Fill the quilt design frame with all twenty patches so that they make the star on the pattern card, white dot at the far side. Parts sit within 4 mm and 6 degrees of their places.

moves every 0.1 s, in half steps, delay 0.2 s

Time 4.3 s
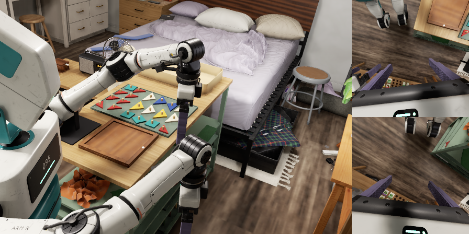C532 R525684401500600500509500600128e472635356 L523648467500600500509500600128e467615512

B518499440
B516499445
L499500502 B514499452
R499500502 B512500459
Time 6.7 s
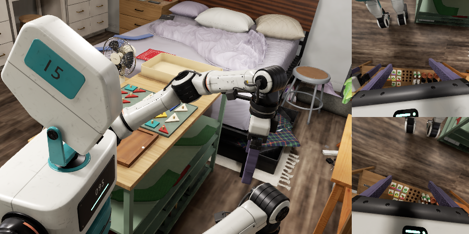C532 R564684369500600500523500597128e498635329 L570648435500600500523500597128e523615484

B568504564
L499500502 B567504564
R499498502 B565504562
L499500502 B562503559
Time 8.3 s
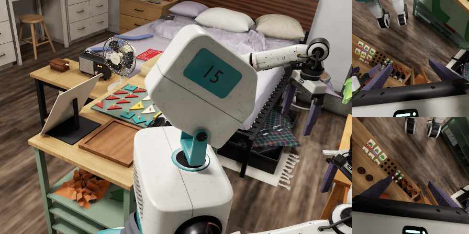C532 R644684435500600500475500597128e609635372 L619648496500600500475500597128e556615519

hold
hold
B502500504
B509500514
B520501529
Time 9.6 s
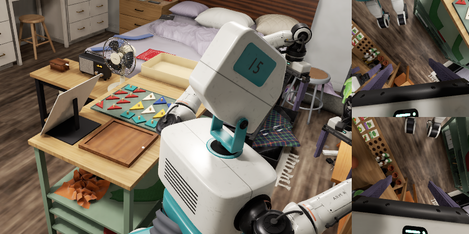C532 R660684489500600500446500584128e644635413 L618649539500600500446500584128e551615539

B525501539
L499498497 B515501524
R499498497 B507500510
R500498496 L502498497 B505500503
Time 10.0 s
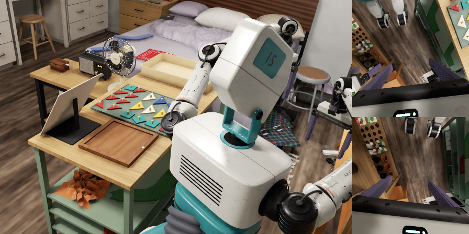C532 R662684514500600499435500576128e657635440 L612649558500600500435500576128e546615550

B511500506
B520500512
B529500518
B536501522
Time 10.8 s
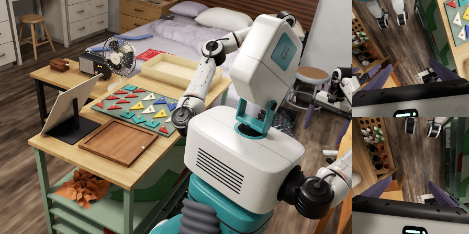C532 R669684538500600500428500570128e671635462 L616648577500600500428500569128e550615562

B563502539
B566502541
B568503542
B570503543
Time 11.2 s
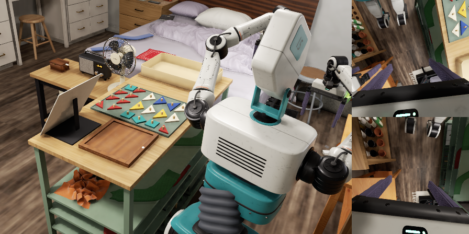C532 R676684570500600500421500561128e686635494 L618648603500600500420500561128e554615579

B570503544
B569503543
B568503542
B566502540
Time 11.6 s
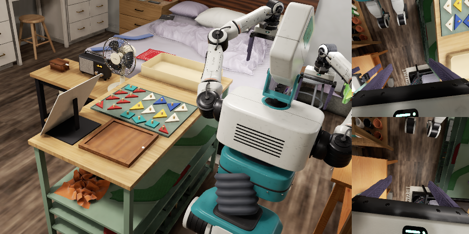C532 R679684608500600500413500550128e699635533 L618648633500600500413500550128e557615600

B562502538
B558502536
B553502533
B547501530
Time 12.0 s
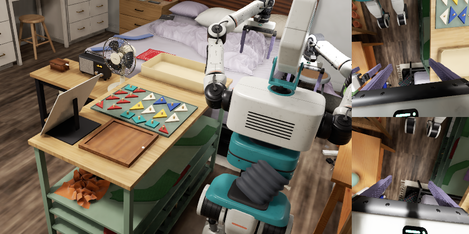C532 R678684643500600500408500539128e706635572 L614648660500600500408500539128e558615621

B541501526
B534501521
B527501516
R501500498 L501498498 B519500512
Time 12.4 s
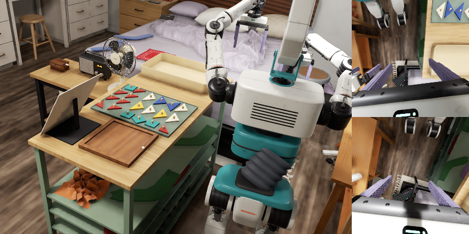C532 R674684667500600500405500531128e709635601 L609648679500600500405500530128e556615636

B511500507
hold
hold
hold
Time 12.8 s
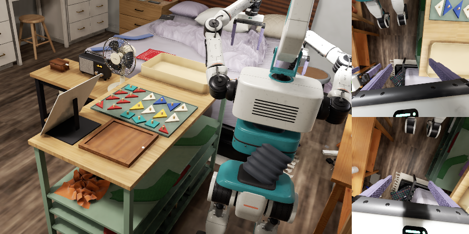C532 R672684676500600500404500528128e709635613 L607648685500600500404500527128e555615642

B502500504
B505500513
B508500525
R497500501 L497500501 B511500536
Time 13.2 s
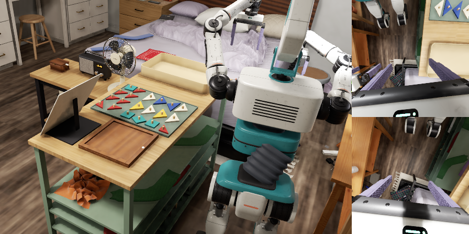C532 R672684676500600500404500527128e709636613 L606648685500600500404500527128e555615642

R497500501 B514501546
B517501555
L497502501 B519501563
R499500502 B520501569
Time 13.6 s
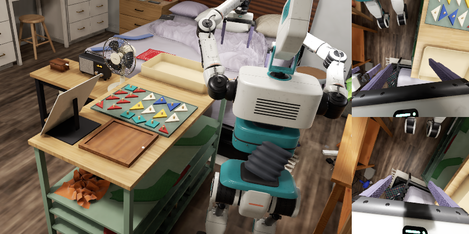C532 R657684687500600500401500515128e703636627 L591648688500600500401500515128e547615639

R497500501 B521502573
B522502576
B523501577
B523501576
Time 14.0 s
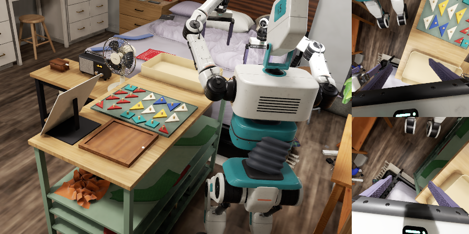C532 R628684701500600500400500494128e686635651 L563648688500600500400500494128e531615631

B522502573
B520502569
B518501563
B516500555
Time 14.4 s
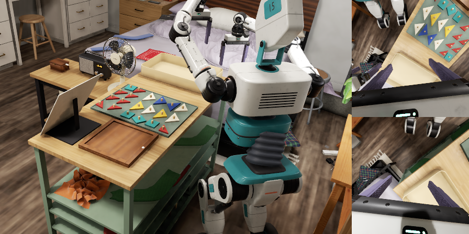C532 R594684709500600500404500471128e662635674 L534648681500600500404500471128e516615619

B513500545
R502500501 B510501535
B507501524
R503500499 L502498501 B504500513
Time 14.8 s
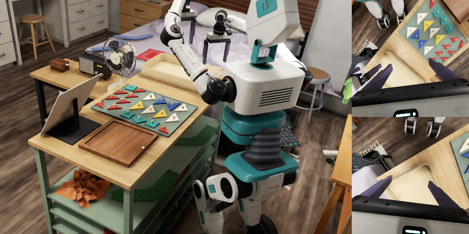C532 R571684710500600500410500456128e642635687 L516648673500600500410500456128e507615608

R504500500 L503498502
hold
hold
hold
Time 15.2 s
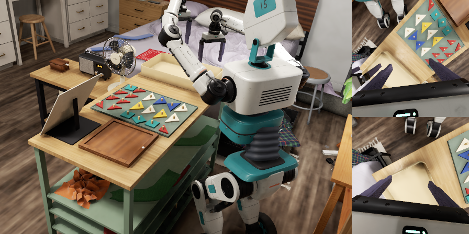C532 R567684710500600500412500453128e636636690 L513648671500600500412500453128e505615604

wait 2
L500502500
L499516502
L498538503496502500500e486526508
L499562506493502500500e479544515
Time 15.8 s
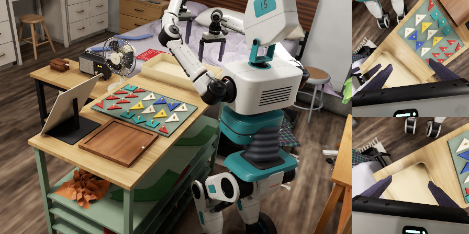C532 R567684710500600500412500453128e637636690 L513649671500600500412500453128e505615604

L500580507496502500500e470558515
L500594504496502500500e465572512
L499600502e464578506
L502600501500502500500e466582503
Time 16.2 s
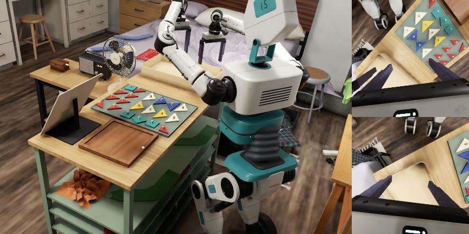C532 R567684710500600500412500453128e637636690 L512663672500600496411498454128e501623607

L502592497503500499500e469584497
L500580496505498499500e474578493
L500566496505498499500e478568487
L501550494504498500500e486550492
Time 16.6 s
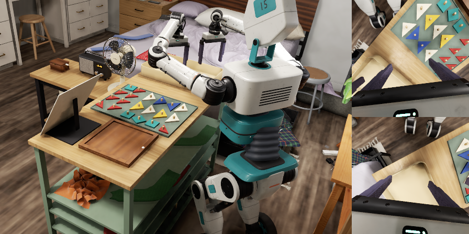C532 R567684710500600500412500453128e637636690 L513684672500600497411498455128e493641607

L500532496e492536493
L499516497503498499500
hold
L500500500500500500500
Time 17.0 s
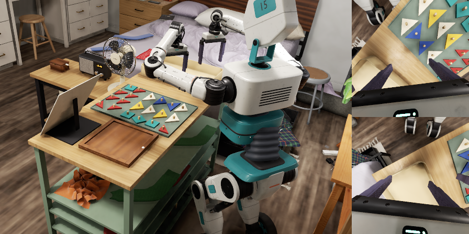C532 R567684710500600500412500453128e637636690 L513694671500600500411500453128e490653605

L502500501
hold
L497500501498494499460
L492504502498482499460e499490497
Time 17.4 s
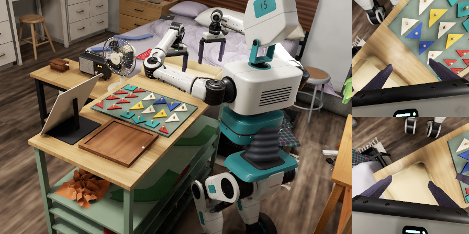C532 R567684710500600500412500453128e637636690 L513694671500600500412500453128e489654605

L481508505498462499460e496472491
L464512509497438498500e497458486
L451518512498420496460e497470489
L440522515498414496460
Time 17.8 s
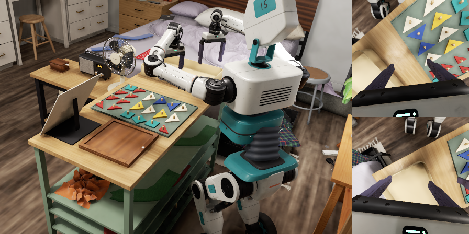C532 R567684710500600500412500453128e637636690 L510695672501600499424500435105e489651604

L435524515499414495460
L432526515500416496460
L432526515500416496460
L434526516500414496500
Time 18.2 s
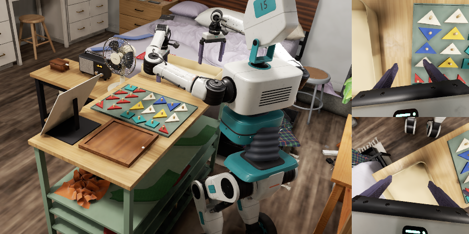C532 R567684710500600500412500453128e637636690 L496700675506600499478500402088e489648603

L434526516502414497460
L434524516502416497469
L434524516502416497500
L434524516504414498500
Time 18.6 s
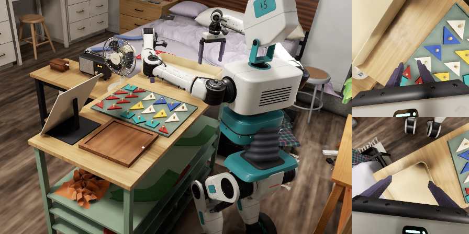C532 R567684710500600500412500453128e637636690 L482706678509600504542500409048e489651603

L434524516505414499500
L433524518505414499500
L436524517504414500500
L444522515504416500500
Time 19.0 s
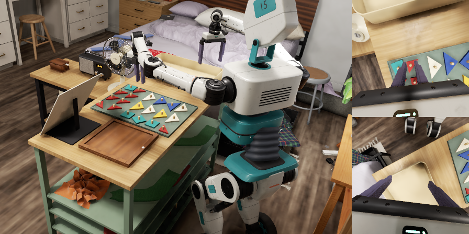C532 R567684710500600500412500453128e637636690 L467711682507599512589499454027e489654604

L456516511506426501500
L470510507503446502500
L484506504502470501500
L493502503502488501500
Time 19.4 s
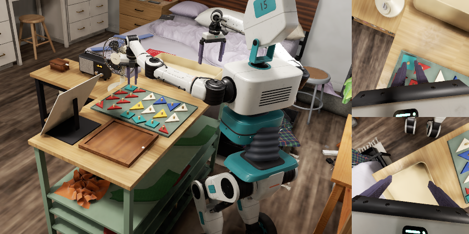C532 R567684710500600500412500453128e637636690 L456716684499599517599500511027e490655606

hold
hold
hold
L502518501
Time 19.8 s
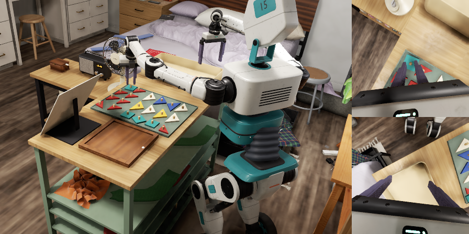C532 R567684710500600500412500453128e637636690 L454716685497598517598500520027e490656606

L502532501
L501528498
L500514500500500500473
L500506500
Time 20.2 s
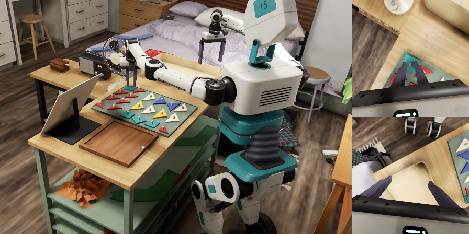C532 R567684710500600500412500453128e637636690 L455720685497598517598500520027e490657606

hold
hold
hold
hold
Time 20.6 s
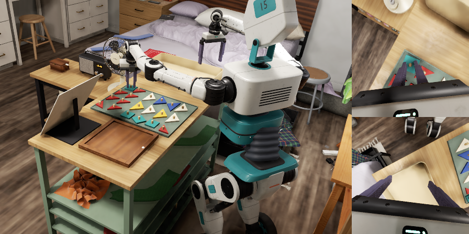C532 R567684710500600500412500453128e637636690 L455722685497598517598500520015e490658606

L500498500
L500488500
L499474497
L499462486
L500458469
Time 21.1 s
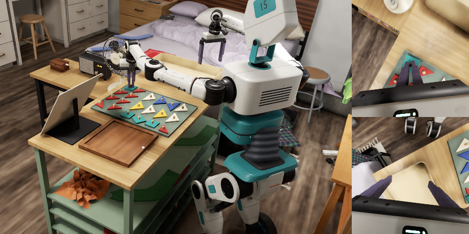C532 R567684710500600500412500453128e637636690 L455721685497599517598500520010e490658606

L501462437
L504472409500502500500
L509480384501504498500
L516490369499504497500
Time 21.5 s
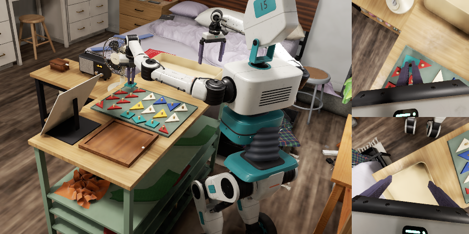C532 R567684710500600500412500453128e637636690 L455712678496598517598501520010e485655597

L518496361498504496500
L519500360498504496500
L519502360498504496500
L515502359497506498500
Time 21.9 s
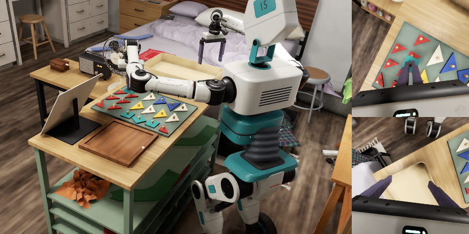C532 R567684710500600500412500453128e637636690 L457709650496598518598501518010e478656566

L505500360498506499500
L495502361
L481506362498504496500
L468510368497506498500
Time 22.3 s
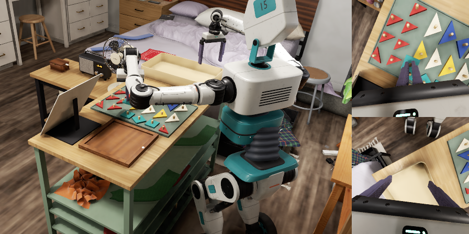C532 R567684710500600500412500453128e637636690 L460709620496598518599501514010e483657537

L457510385
Re502500501 L456510406500504500500e534506455
L464508436
L475508464
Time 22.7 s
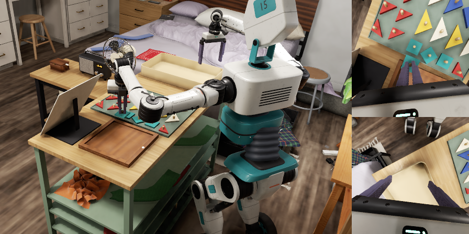C532 R567684710500600500412500453128e637636690 L454711592498598518599500511010e494658517

L489506484497500501500
hold
hold
hold
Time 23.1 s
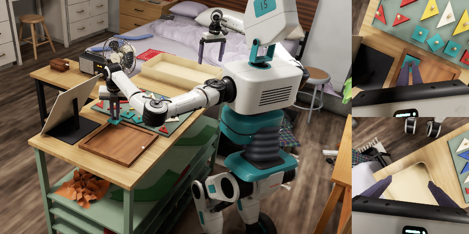C532 R567684710500600500412500453128e637636690 L449713582499598517600500510010e497659513

L502520501
L502538501500502500500
L500536500
L500524500
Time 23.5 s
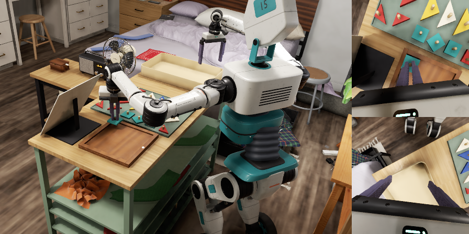C532 R567684710500600500412500453128e637636690 L449714582498599517600500510010e497658513

L500514504
L497506510500500500517
hold
hold
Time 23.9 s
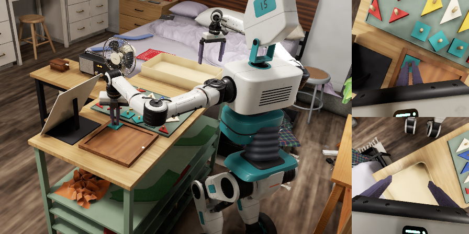C532 R567684710500600500412500453128e637636690 L449720583499599517600500509010e497658513

hold
L500496500
L500484500
L502470501
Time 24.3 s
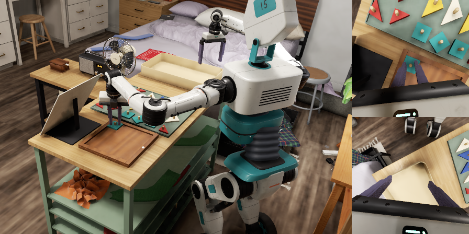C532 R567684710500600500412500453128e637636690 L449720584499599517600500509027e496658514

L508464507
L517464515
L532476529498500499500
L544490543494500499500
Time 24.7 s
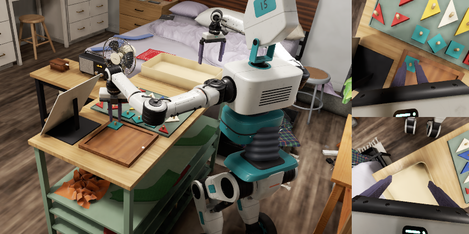C532 R567684710500600500412500453128e637636690 L449715584498599517600500509027e496658514

L545504565488502500500
L538514579485504498500
L522518579485504498500
L505516569484504500500
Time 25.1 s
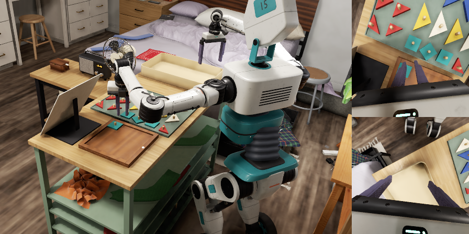C532 R567684710500600500412500453128e637636690 L457712594499599513600500508027e492657519

L499514548488504500500
L499512529493502500500
L497506512
hold
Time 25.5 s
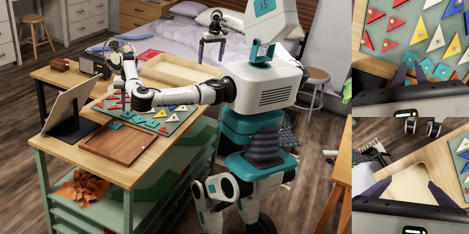C532 R567684710500600500412500453128e637636690 L460716609500600501600500505027e483658537

L500500500
hold
L500504500
L499518502
L501532503
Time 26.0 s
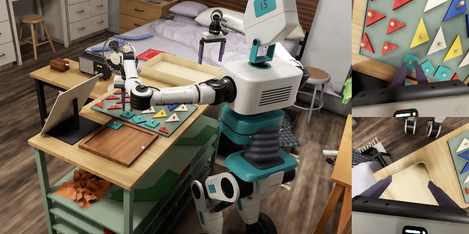C532 R567684710500600500412500453128e637636690 L460716610500600500600500505027e482658539

L501528503
L500514500500500500473
L500506500
L500502500
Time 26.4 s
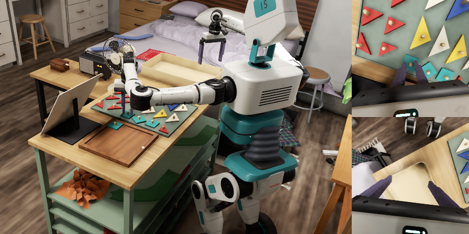C532 R567684710500600500412500453128e637636690 L460721611500600500600500505027e482659539

hold
hold
hold
L500498500
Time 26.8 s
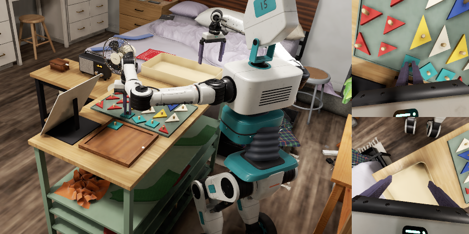C532 R567684710500600500412500453128e637636690 L460722611500600500600500505011e482659539

L500486500
L499474497
L501464487
L503460472
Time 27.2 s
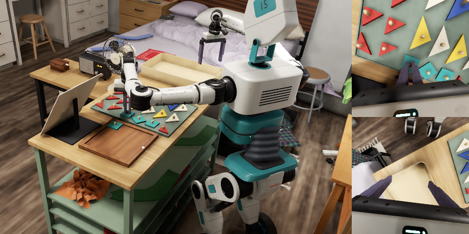C532 R567684710500600500412500453128e637636690 L460720610500600500600500505010e482658539

L505462445
L508470418
L510480394e544502412
Re497502501 L511490381e557510406
